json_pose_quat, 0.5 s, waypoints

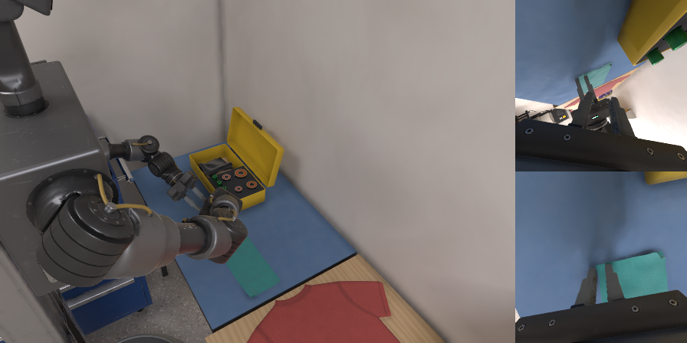R 432 100 15, 12 14 -98, 99 1 12, 15. L 433 228 100, 36 -81 -47, 78 -2 63, 28. Base. Camera 88 -672 1072, 41 64 -65, 85 -52 3
{"right": {"position": [0.432, 0.100, 0.015], "rotation": [0.006, -0.696, -0.712, -0.093], "gripper": 0.015}, "left": {"position": [0.433, 0.228, 0.100], "rotation": [0.506, 0.707, 0.485, -0.093], "gripper": 0.028}, "base": [0.000, 0.000, 0.000]}

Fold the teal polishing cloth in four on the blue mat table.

{"right": {"position": [0.436, 0.100, 0.014], "rotation": [-0.001, -0.695, -0.712, -0.099], "gripper": 0.012}}
